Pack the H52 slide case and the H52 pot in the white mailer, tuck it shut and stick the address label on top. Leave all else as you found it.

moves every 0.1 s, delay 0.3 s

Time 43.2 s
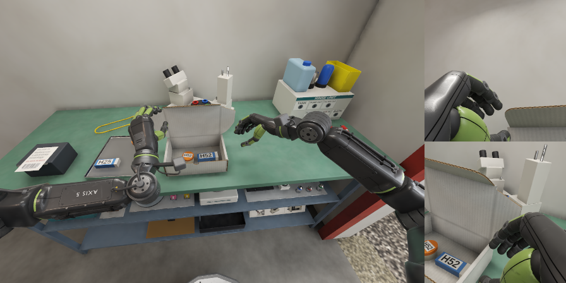C543 R529593359440580510478472593039t515520624i521574625m504574626r488575622l473577609e614586280 L460572355520524595545583469029t515475624i521431625m504431625r487430622l473429609e388577280

R510491522497518522500 L467511517490507477500
R509491521497518521500 L467512522490507477500
R507491521497517521500 L469512526490507477500t500501500i500499500m500499500r500499500l500498500e492500484
R502493520497516520500 L476512526491507478500e498509491
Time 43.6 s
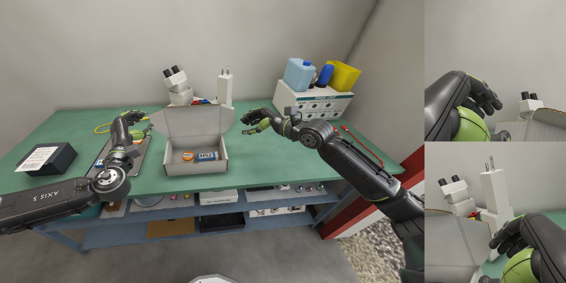C543 R533588370422557525512474596039t515520624i521574625m504574626r488575622l473577609e612593277 L447576358540528587566557451029t515475624i521431625m504431625r487430622l473429609e378574267

R497496517497516519500 L485511525491507479500t500505500i500495500m500495500r500495500l500495500e503514498
R489499514498515517500 L500509522492506481500e508515508
R484501511499512514500 L511506518494505485500e511515513
R488501505499507508500 L511503510496503491500
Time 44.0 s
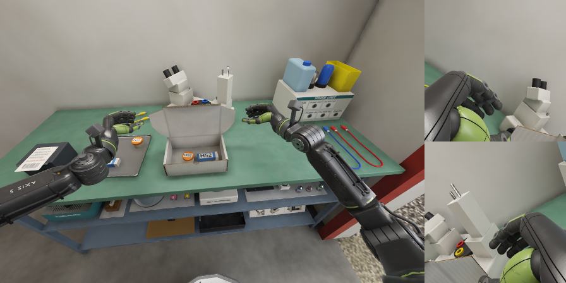C543 R536584380417533544543487590039t515520624i521574625m504574626r488575622l473577609e601606278 L435582369558524578574524437031t515476624i521430625m504430625r487430622l473428609e374574260

hold
R500498498
hold
hold
